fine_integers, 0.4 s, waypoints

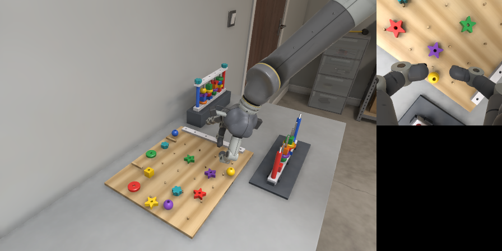R 668 -69 119, 36 7 -93, 51 -85 13, 30, tips 0 -28 158, 30 124 157, 0 25 160, -30 123 159. Base. Camera 469 536 595, 40 -76 -52, -88 -47 1
66815,-6883,11886,29349,8516,5768,2994,0,-2793,15806,3034,12440,15728,0,2532,16024,-3034,12297,15858,0,0,0

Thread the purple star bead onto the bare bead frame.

69602,-5093,7976,27490,14767,5206,2971,0,-2826,15827,3034,12434,15733,0,2564,15953,-3034,12566,15597,1,-1,1
